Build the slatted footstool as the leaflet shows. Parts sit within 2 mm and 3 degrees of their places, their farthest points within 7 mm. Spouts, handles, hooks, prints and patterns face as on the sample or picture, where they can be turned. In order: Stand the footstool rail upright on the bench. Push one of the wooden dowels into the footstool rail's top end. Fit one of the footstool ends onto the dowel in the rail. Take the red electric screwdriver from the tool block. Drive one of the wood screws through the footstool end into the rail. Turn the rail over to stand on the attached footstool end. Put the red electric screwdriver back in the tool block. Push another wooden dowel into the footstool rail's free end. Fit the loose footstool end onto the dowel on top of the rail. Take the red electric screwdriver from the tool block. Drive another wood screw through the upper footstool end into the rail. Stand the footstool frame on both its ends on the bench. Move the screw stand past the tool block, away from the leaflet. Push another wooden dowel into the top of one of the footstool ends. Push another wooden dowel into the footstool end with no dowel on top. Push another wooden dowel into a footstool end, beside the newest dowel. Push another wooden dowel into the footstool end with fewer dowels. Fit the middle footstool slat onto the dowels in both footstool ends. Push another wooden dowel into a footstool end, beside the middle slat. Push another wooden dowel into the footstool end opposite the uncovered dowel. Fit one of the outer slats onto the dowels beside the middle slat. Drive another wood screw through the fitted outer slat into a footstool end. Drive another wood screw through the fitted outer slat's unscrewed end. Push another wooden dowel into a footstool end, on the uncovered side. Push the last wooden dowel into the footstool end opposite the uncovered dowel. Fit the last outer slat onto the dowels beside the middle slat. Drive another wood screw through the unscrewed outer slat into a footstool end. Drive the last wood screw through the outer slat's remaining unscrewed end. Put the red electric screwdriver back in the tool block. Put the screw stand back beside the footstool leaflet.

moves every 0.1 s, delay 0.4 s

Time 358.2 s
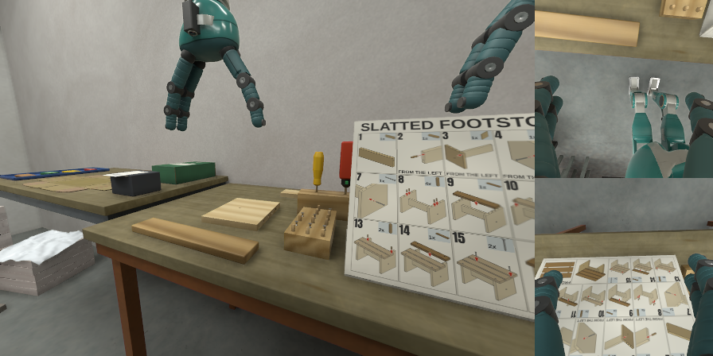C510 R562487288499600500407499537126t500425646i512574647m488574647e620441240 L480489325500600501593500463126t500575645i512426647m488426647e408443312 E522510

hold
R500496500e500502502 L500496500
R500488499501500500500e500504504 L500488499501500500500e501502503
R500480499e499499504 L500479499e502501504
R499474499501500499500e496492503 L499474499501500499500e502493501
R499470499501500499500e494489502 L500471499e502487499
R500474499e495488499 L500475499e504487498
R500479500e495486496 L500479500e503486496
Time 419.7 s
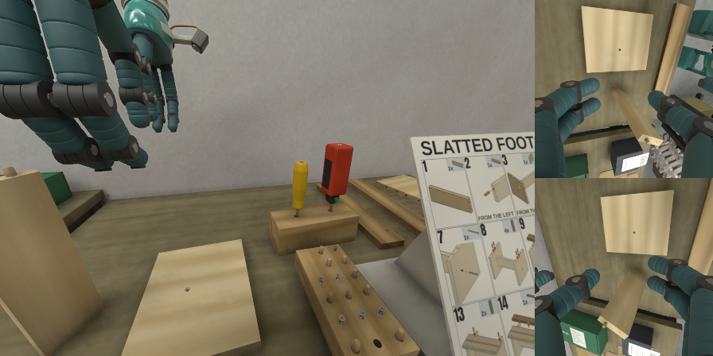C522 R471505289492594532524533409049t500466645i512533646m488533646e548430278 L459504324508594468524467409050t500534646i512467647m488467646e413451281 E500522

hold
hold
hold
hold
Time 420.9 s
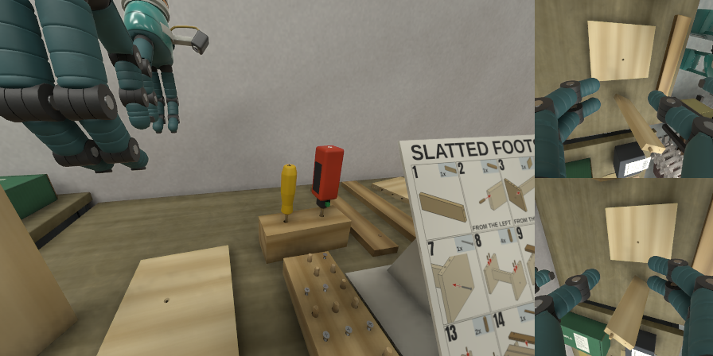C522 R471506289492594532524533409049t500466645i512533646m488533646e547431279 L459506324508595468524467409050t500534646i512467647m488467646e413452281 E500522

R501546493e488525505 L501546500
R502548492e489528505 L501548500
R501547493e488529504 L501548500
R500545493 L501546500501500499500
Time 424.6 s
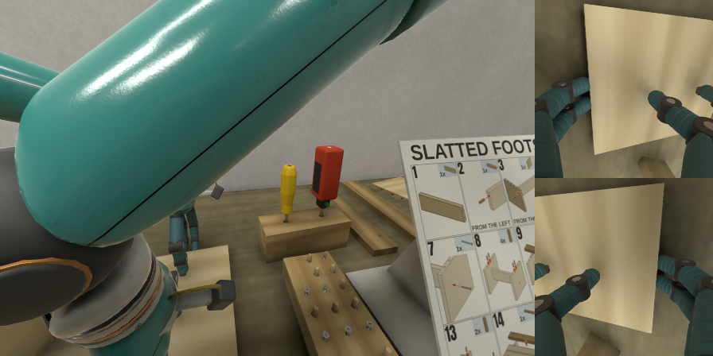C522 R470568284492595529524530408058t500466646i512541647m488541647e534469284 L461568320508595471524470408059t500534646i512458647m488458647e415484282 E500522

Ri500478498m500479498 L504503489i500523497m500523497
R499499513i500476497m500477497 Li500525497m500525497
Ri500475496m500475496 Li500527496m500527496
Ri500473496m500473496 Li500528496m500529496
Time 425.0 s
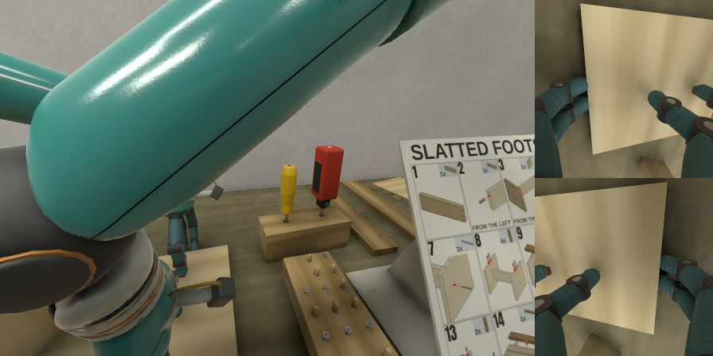C522 R470568284492596528525529408060t500466646i512543647m488543647e534469284 L461567319508596472525470408061t500534646i512457647m488457647e413484282 E500522

Ri500471495m500472495 Li500530495m500530495
R498499514i500470495m500471495 L505503488i500531494m500531494
Ri500469494m500470494 Li500532493m500532493
Ri500469494m500469494 Li500533493m500533493
R499496516i500468493m500468493 L505502487i500534492m500534492
R499493517i500467493m500468493 L506499487i500534492m500535492
R499486517i500467492m500467493 L506492486i500534491m500535491
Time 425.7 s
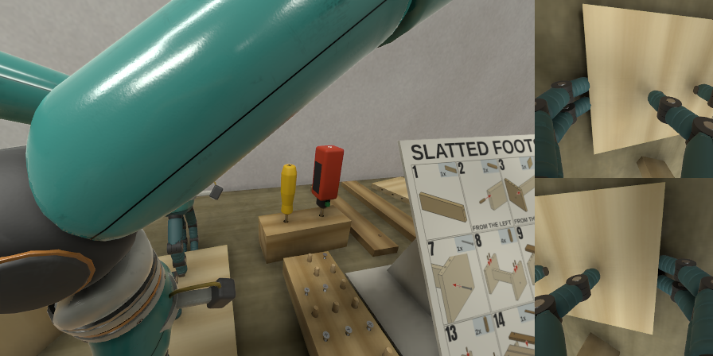C522 R470569284492596527525528407057t500466646i512541647m488541647e534469284 L461567319508596472525471408058t500534646i512459647m488459647e413483282 E500522

R498476517i500466491m500466492 L506483486i500534491m500535491
R498466518i500465491m500465492 L505474486i500534491
R498457518i500464491m500465491 L505467486494500499500m500534491
R498451518505500501500i500464490m500464490 L505462486i500533491
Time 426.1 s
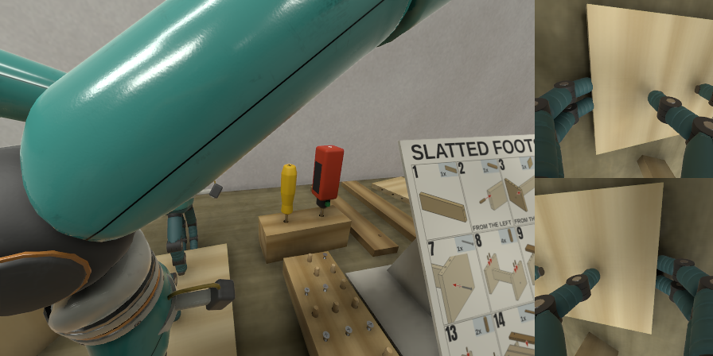C522 R470568283492596527525528407056t500466646i512539647m488539647e534469284 L461566320508596473525472407055t500534646i512462647m488462647e413483282 E500522

R498451518i500464490 L505460487i500533491m500534491
R498450518504500501500i500463489m500464489 L504458487495500499500m500534490
R498449518504500501500m500464489 L505458487i500533491m500534490
R498449517505500501500i500463489m500464489 L505458488
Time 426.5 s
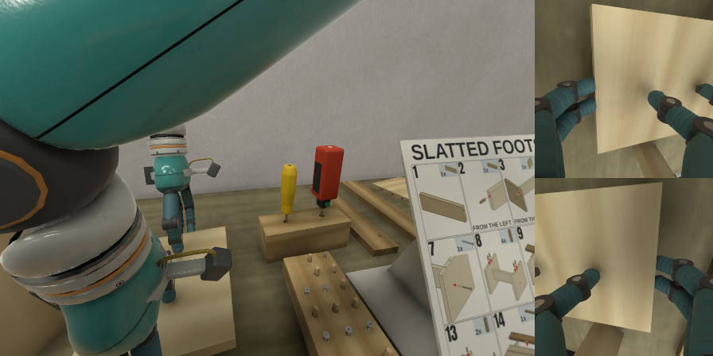C522 R470556283493596527525528407054t500466646i512538647m488538647e536461284 L460554320508596473526472408052t500534646i512465646m488465647e410476282 E500522

R498449517m500464489 L505458488494501499500
R498450517504500501500i500464489 L505458488494500499500m500534490
R497450516 L505458489i500533490
R496450516504499502500m500465489 L502457489495499499500m500534489
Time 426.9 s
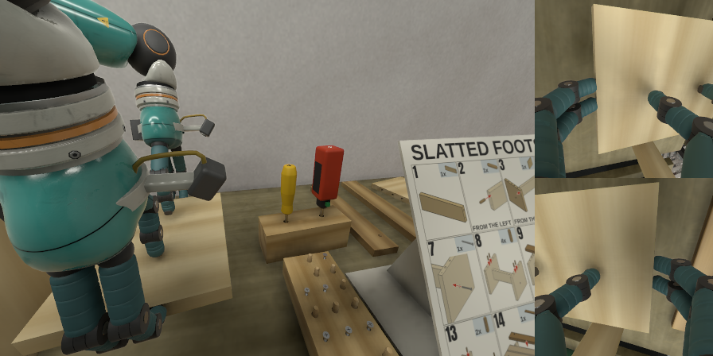C522 R470537283492596527527528408052t500466646i512535646m488535647e541448284 L460535321509596473527472408051t500534646i512466646m488466647e407467281 E500522

R495451515504497502500 L499458488495498499500
R492458513504494502500 L493464486495495499500m500534489
R488470512504490501500 L486475483495491499500
R485482512504487501500 L480487481496488498500
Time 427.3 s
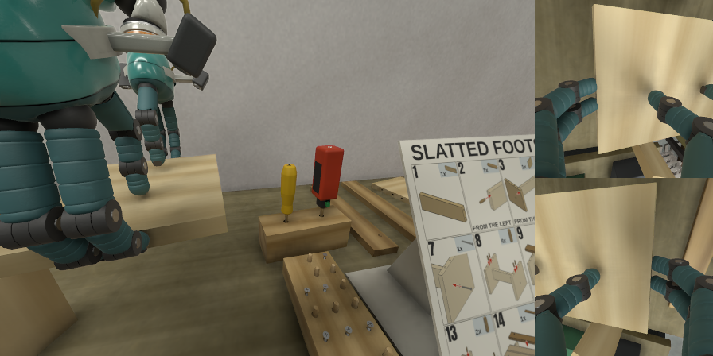C522 R471517284492596527529528408050t500466646i512533646m488533646e545437281 L459516321509596472529471409051t500534646i512467646m488466647e407458280 E500522

R483489511504486502500m500468489 L478494480496487498500
R482493511503486502500 L478499480495487498500i500531491
R482495511503486502500m500469490 L480500481495487498500m500533490
R481497511503486503500i500468490m500470490 L481500481496487498500
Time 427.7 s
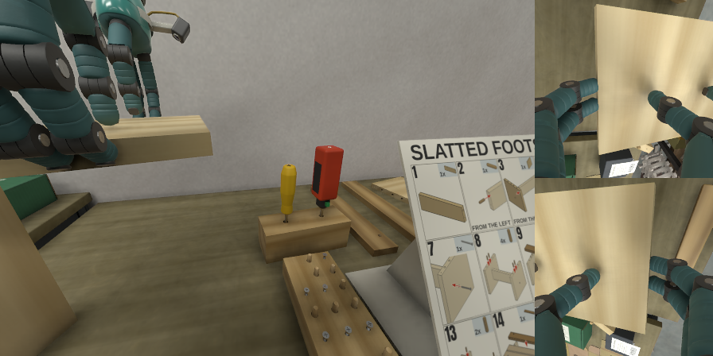C522 R468502283490596526538528412048t500466646i512532646m488531646e548431279 L454501320512595473538470413050t500534646i512468646m488467646e403451277 E500522

R480497511503486503500i500469490 L481501480496487497500m500532490
R479497511503486503500m500472491 L482502480496487497500i500529492
R478496510502486503500i500470490 L483501481497487497500i500528492
R478496509502487503500 L484500481497487497500m500531491
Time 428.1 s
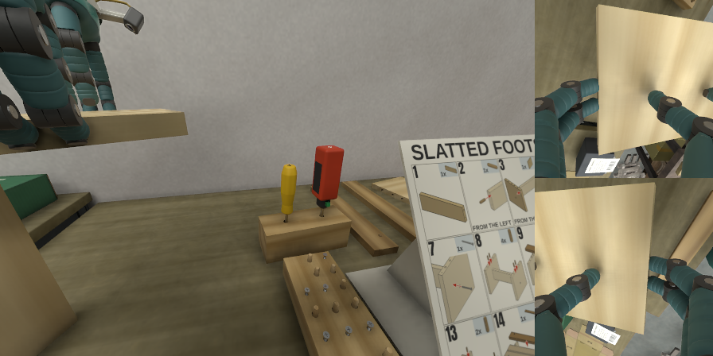C522 R463499282485596522556527422047t500466646i512531646m488530646e546433279 L441499316519595475556469423049t500534646i512469646m488468646e392450268 E500522

R479497509503487503500i500470491m500473492 L486500482497488498500i500527493
R479497508503487503500i500471491m500474492 L489500483497489498500i500526493m500530491
R480497508502488504500 L490500484497490497500i500525493
R480497507502489504500m500475492 L492499484498490497500i500524493
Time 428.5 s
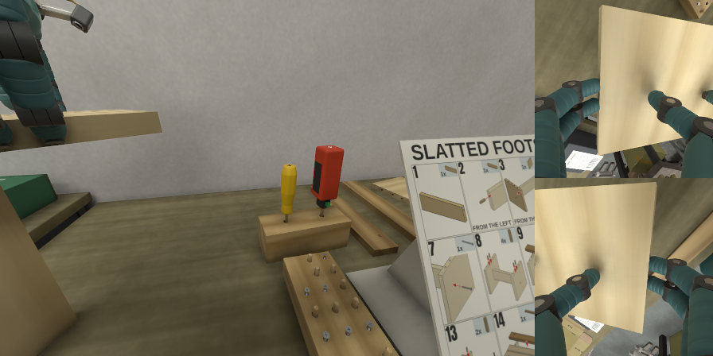C522 R457499282480596518572527435047t500466646i512531646m488530646e543436280 L429499312524595480571468437048t500534646i512470646m488468646e381450258 E500522

R480497507502488504500i500472492 L493499484498490498500m500529492
R480497506502488504500m500476493 L494499485499490498500i500523494
R480497505502489504500i500473492m500477493 L494499485499490497500i500522494m500528492
R481497504502490505500 L496499486499491497500
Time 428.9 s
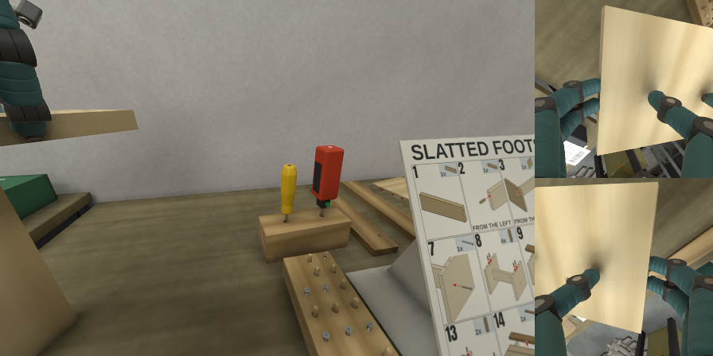C522 R452499283478596514582527450047t500466646i512531646m488530646e540439281 L419499307528595484581468451048t500534646i512470646m488469646e375449248 E500522

R483497504502492505500m500478494 L500499489499494498500i500521494m500528492
R485497504501494504500i500474493m500479494 L505499492498496498500i500520494
Lm500527492
Ri500474493m500480495 Li500519495
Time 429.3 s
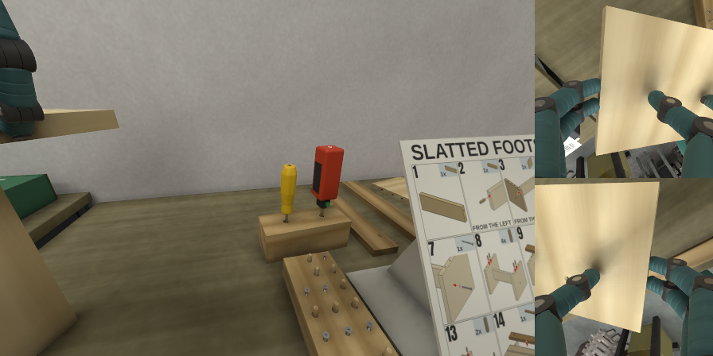C522 R448499283475596511589527462047t500466646i512531646m488530646e537442281 L412499303529595489588469464048t500534646i512470646m488468646e370448239 E500522

Rm500481495 Lm500527493
Ri500474493 Li500518495
Ri500474493m500481495 E508500
Rm500482495 Li500517496m500527493 E532500
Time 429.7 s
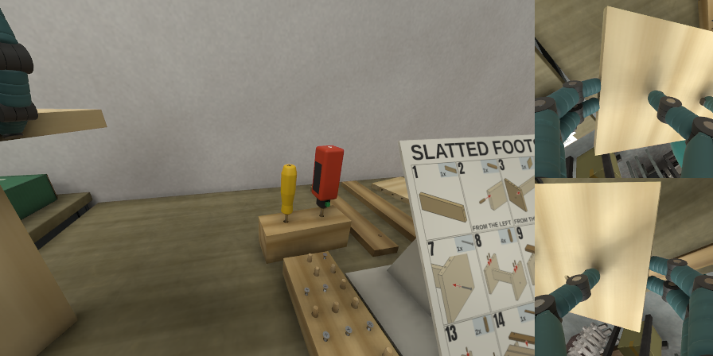C522 R445499284473596509592528471048t500466646i512532646m488530646e536444281 L408499301529595492591470473048t500534646i512470646m488468646e369448235 E500522

E565500
Ri500475494m500483496 Li500517496 E595500
L511500495499501497500i500516496 E610500
Rm500483496 E605500
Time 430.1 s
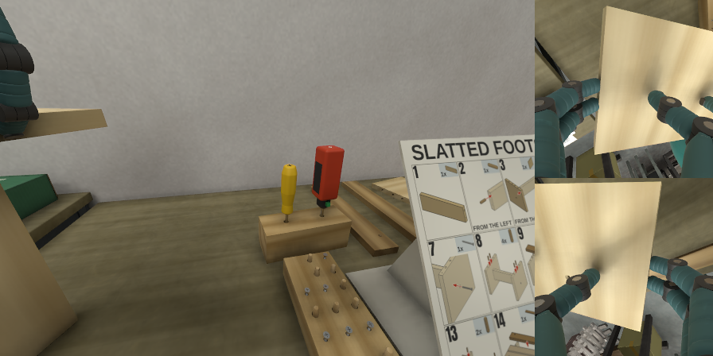C522 R445499284473596509591528471048t500466646i512532646m488530646e536444281 L409499301529595492591470472049t500534646i512470646m488467647e369448236 E500522

Ri500474493 Li500515496 E581500
Rm500483496 Lm500527492
Li500515496
Rm500483496
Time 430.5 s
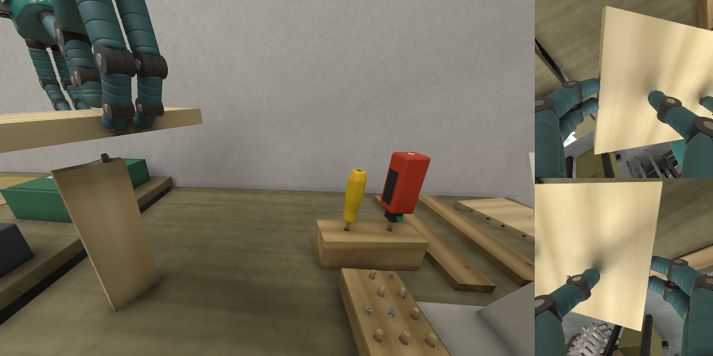C522 R467499300477596517576528442049t500466646i512533647m488532646e552444266 L439499327525595482577470443049t500534646i512469646m488467647e379448279 E520522

Li500514497
hold
Rm500484497
hold
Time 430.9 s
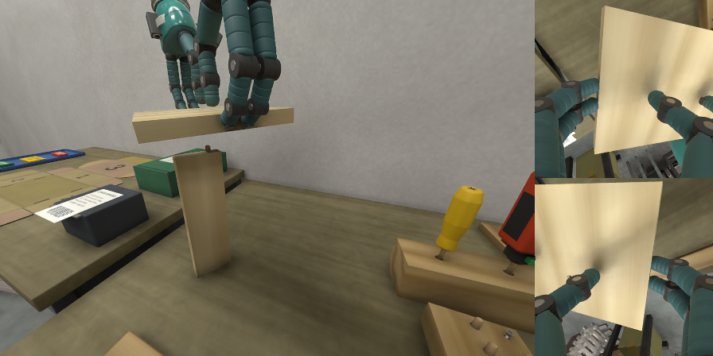C522 R488499306483596523558529424050t500466646i512534647m488532646e561444251 L469499340519595476558469425050t500534646i512469646m488467647e398448310 E535522

R494499506 L507501491i500514497
R493502506503498502500i500473492 L505504491497500499500
R491507506503497503500m500484496 L501508489497498499500
R490511506502496504500 L499512488497497500500
R489512505502496504500 L498514488497497500500i500513498
R490510506502496503500i500472492 L500512489498498500500
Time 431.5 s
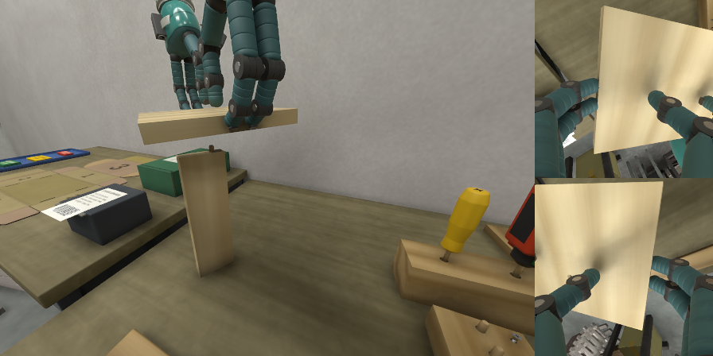C522 R489500306483596523557529423050t500466646i512534647m488533647e561444250 L469499340519595476558469424050t500534646i512468646m488466647e399448311 E536522

R491506505 L502508490498498499500
L504504490
Ri500472492 Lm500529492
Lm500530491
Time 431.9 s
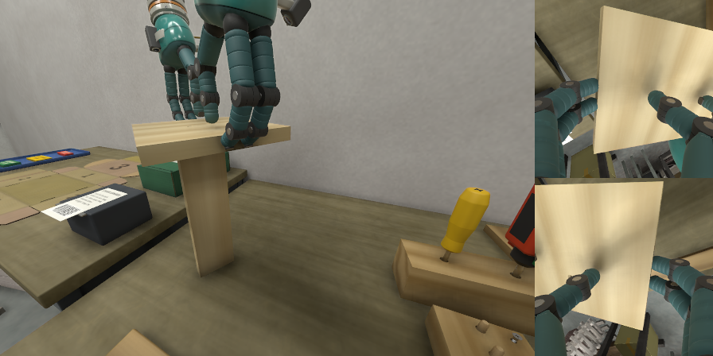C522 R487505306480595522560530426050t500466646i512534646m488533647e562448251 L466504339518595476562470427050t500534646i512468646m488466647e396448309 E536522

Ri500471492m500485497
R494498507502499503500 L507500492497501499500
hold
R494499506502499504500 L508501492
R493500506 L508502492498500499500
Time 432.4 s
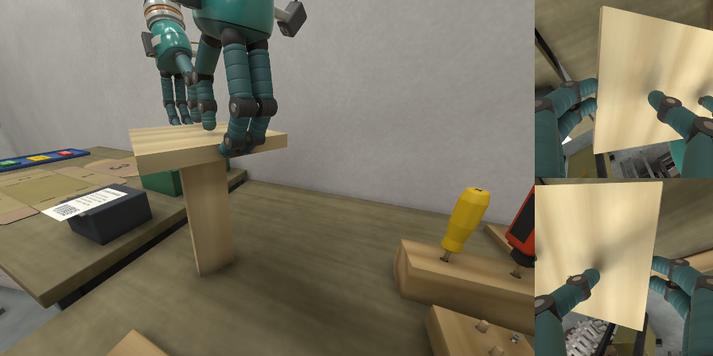C522 R487506306480596522561530427050t500466646i512534646m488533646e561449251 L465506338518596477563470428051t500534646i512467646m488466647e395448308 E536522

R493500506 L508503492m500531491
R493500506 L507503492
R494500507 L507503491
R494501507i500470492 L507503491
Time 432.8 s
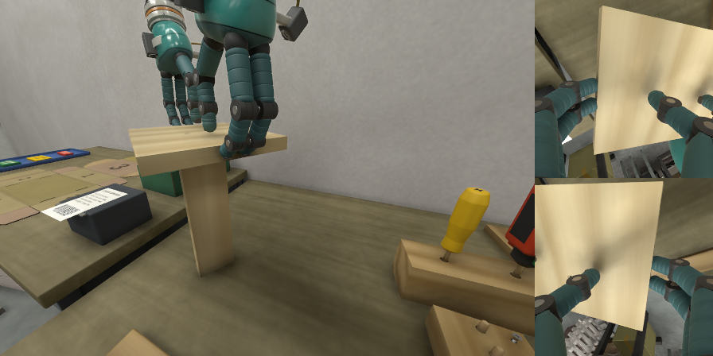C522 R487507306478595521561530427050t500466646i512534646m488533646e562450252 L465506338518596476563471428051t500534646i512467646m488466647e395448308 E536522

R493500506 L508503492
Lm500532490
hold
Rm500485497
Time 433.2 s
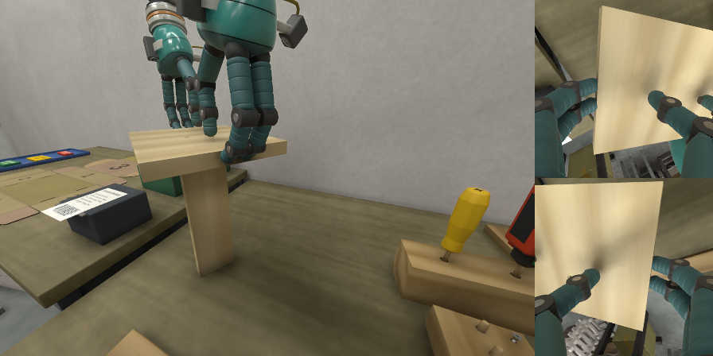C522 R487509306478595521561530427050t500466646i512534646m488533646e562451252 L465508338517596477564471429051t500534646i512467647m488465647e395449308 E536522

L507501491i500513498m500532490
Ri500469491 L507502491
R493500507 L508503491
R493502507 L508505492m500533490
R494503506 L508506492
R494503507 L508506491i500512498
R493504507m500486498 L508507491
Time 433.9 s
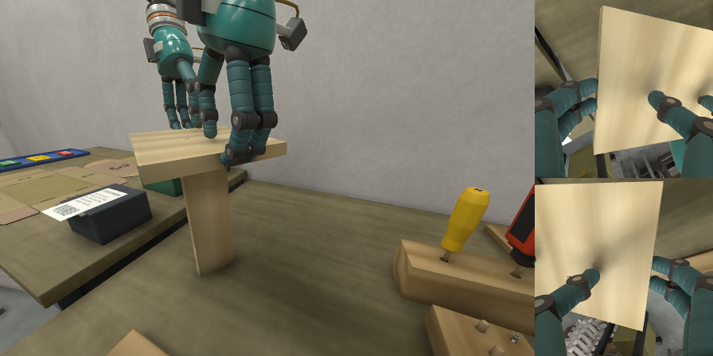C522 R487509306478595521561530427050t500466646i512534646m488533646e562451252 L465508339517596477564471429051t500534646i512467646m488466646e395449308 E536522

R493504507 L508507491
R493504507i500470492m500487498 L508507491496501498500
L508506491
L508506491i500510499m500531492
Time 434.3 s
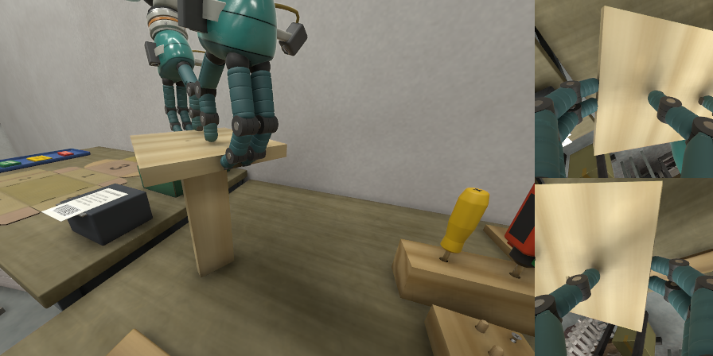C522 R487510306478595521561530427049t500466646i512533646m488532646e562452252 L465509339517596477564472428050t500534646i512468646m488467646e395449309 E536522

R494501507m500488498
Ri500470493 Li500509499m500531493
Rm500488499
Rt500500499 Li500508499m500530493
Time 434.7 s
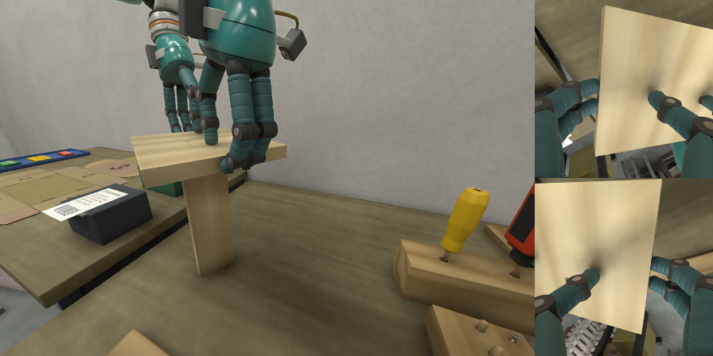C522 R487511306478595521561530427049t500466646i512533646m488532646e562453252 L465510339517596477564472428049t500534646i512469646m488468645e396449309 E536522

Rm500489499 Lm500530494
Li500508500
R494502507 L508506491i500507500
R494503507i500470493 L508507492
R494504507 L508508492
R494505507t500500501m500489499 L508508491
R494505506m500490499 L508507491i500508499
R494505506t500501501 L508507491
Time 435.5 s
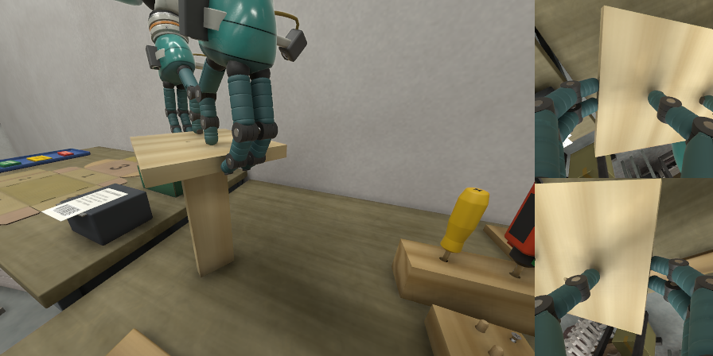C522 R487512306478595521561530427050t500466645i512533646m488532647e562453252 L465511339517596477564472428050t500534646i512467647m488467646e396449309 E536522

R494506507 L508507491
Ri500471494 L508507491
R494506506m500491498
L507507492
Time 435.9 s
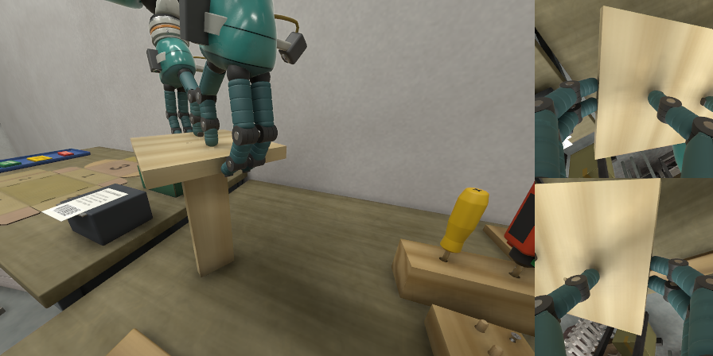C522 R487512306478595521561531427050t500465645i512533646m488532647e562453252 L465512339517596477564472428051t500534646i512467647m488466646e396450309 E536522

Ri500471493
hold
Lm500532493
Rm500492499 Lt500499500
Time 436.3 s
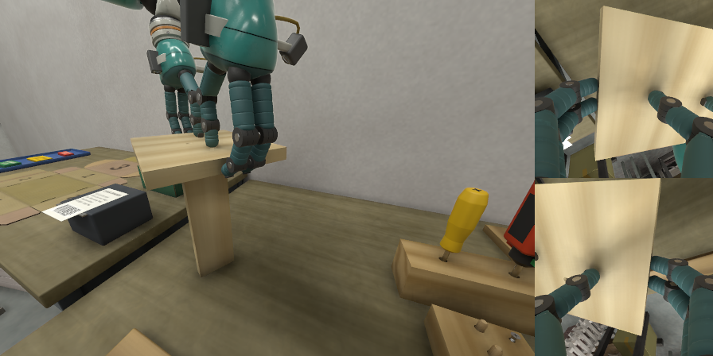C522 R487512306477595522561531427050t500466645i512533647m488532647e563454252 L465512339517596477564472428051t500535646i512467647m488466646e396450310 E536522

R494505506 L507506492
R494504505 L507505493t500499499
R495504504 L506505494
R496503503i500472492 L505504495t500498499
R497503501m500493499 L504503496
R498502501t500502500 L503502497i500505498
R498501500m500494500 L503502498i500503499m500527493
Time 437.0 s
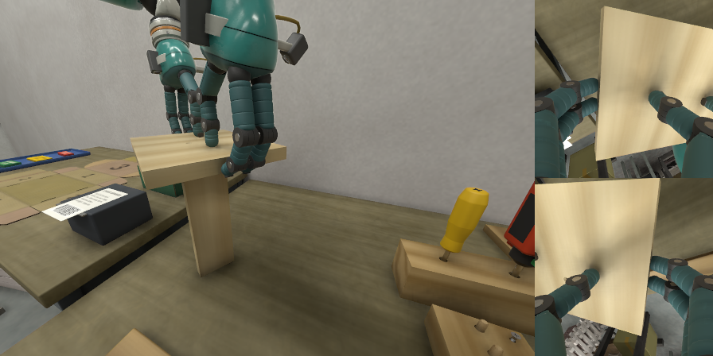C522 R487512306477595522561532427050t500465646i512533647m488532646e563453252 L465512339517596476563471428050t500535645i512468647m488467647e396450309 E536522

R498501500t500504500i500475493m500495500 L502502499i500501499m500524492
R498500500m500497500 L502502499t500499501i500498501m500522493
R499500500i500478494 L502501499i500495501m500520493
R499500500i500480494m500500499 L502501499i500494501m500518494
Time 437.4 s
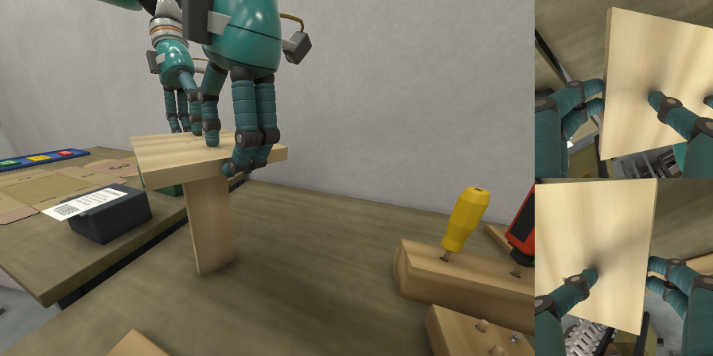C522 R487512305477595522560532427049t500464646i512531646m488530646e564453252 L464512340517595475563470428044t500534645i512473646m488473647e396450309 E536522

Rt500503499i500482494m500504500 Lm500516494
R498501501t500503499i500484495m500505501 Lm500514495
Ri500486495m500505501 Lm500512496
Ri500488496 Lm500510496
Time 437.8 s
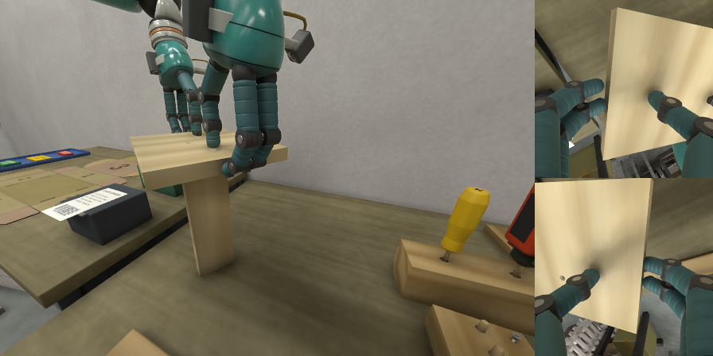C522 R488512304476594523561533427044t500466646i512526646m488527646e566453251 L464512340518595475563469429044t500534646i512471646m488475646e396450309 E536522

Ri500489496 Lm500509497
Ri500490497 L502501499m500508497
Ri500492498 L501502500m500507498
R499501500i500493498 L500502500m500506498
Rt500501500i500494498 L500502501m500504498
R499501499500500500500i500496499 L500502501m500503499
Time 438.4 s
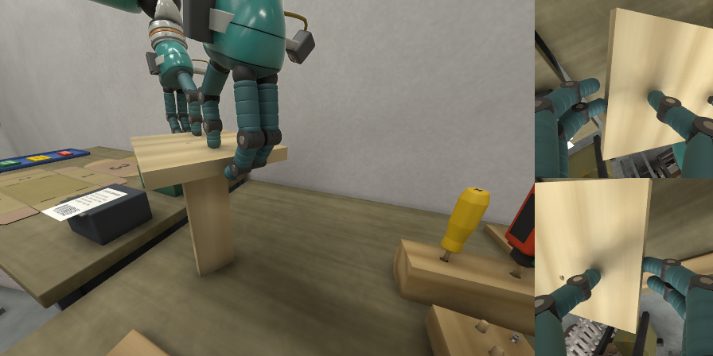C522 R488512304476594523561533428045t500467645i512526645m488532647e566453251 L464512340518595474563469429046t500534646i512467646m488475646e396450309 E536522

R500502499i500498500 L500501501t500499499m500501499
Ri500499500 L499501501m500499500
R501501499i500501500 L499501502m500498500
R501501498t500501500i500503501 L499501502m500497501
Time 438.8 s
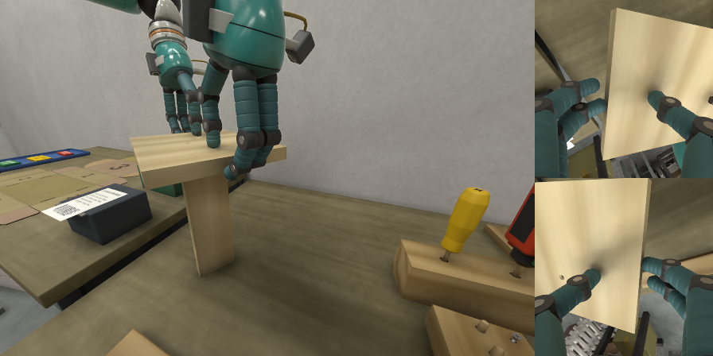C522 R488512304476594523561533428045t500467645i512525645m488533647e566453251 L464512341519595474563468429046t500534646i512467646m488475645e396450309 E536522

R501501498i500506501 L499501502m500494502
R501501499i500507501
R501501499 L499500501m500495501
Rt500500499
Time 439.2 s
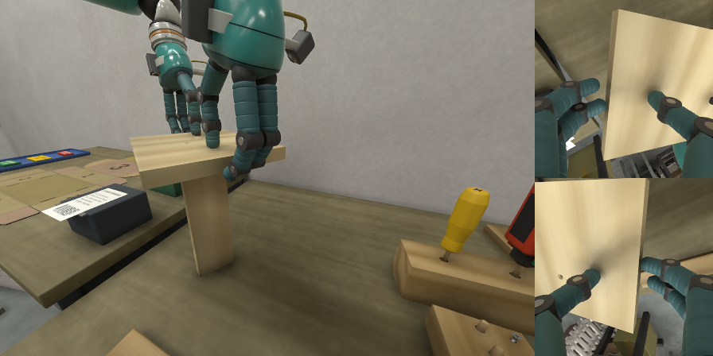C522 R488512304476594523561533428045t500466645i512525645m488533647e566453251 L463512341519595474563468429046t500534645i512467646m488474645e396450309 E536522

Lt500500501
hold
Rt500500501
Rt500500501
